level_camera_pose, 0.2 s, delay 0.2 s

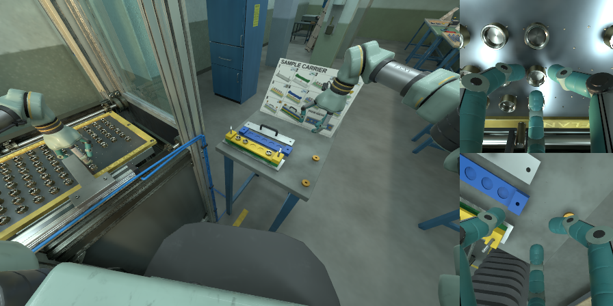R 332 373 494, -12 99 8, 79 14 -60, 48, tips 0 -47 147, 21 12 146, -21 13 146. L -586 470 404, 0 100 0, 12 0 99, 31, tips 0 24 147, 20 -12 147, -20 -12 147. Base. Head 8 47. Camera 532, 0 73 68, 100 0 0
R583593373488599508579514440048t500500500i500500500m500500500 L353618351500600500512500599031t500500500i500500500m500500500 B500500500 E500500

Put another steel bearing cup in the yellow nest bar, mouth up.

L354620351500600500512500599031 E499500
